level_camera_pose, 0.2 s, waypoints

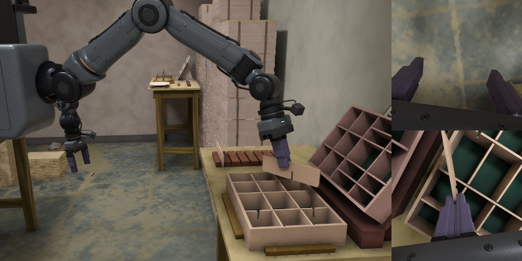R 235 319 849, 25 94 -23, -70 0 -72, 3. L -523 544 1429, 14 99 -2, -23 1 -97, 94. Base. Camera 1291, 0 26 97, 100 1 0
R559580462525594477430500428003 L369636607514599498477501403094 B500500500

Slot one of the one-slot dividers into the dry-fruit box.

R564580451515594469410500456000
